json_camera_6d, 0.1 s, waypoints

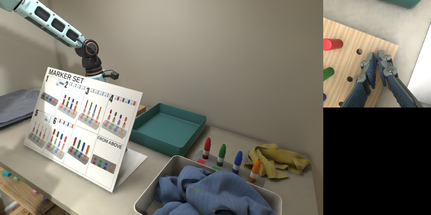R -228 26 901, 18 88 44, 4 44 -90, 7. Base. Camera 494, 6 -90 -44
{"arm": {"position": [-0.228, 0.026, 0.901], "rotation": [0.983, -0.181, -0.042, 0.043, 0.443, -0.895], "gripper": 0.007}, "base": [0.000, 0.000, 0.000]}

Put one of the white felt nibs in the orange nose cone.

{"arm": {"position": [-0.228, 0.026, 0.901], "rotation": [0.982, -0.184, -0.040, 0.047, 0.445, -0.894], "gripper": 0.006}, "base": [0.000, 0.000, 0.000]}
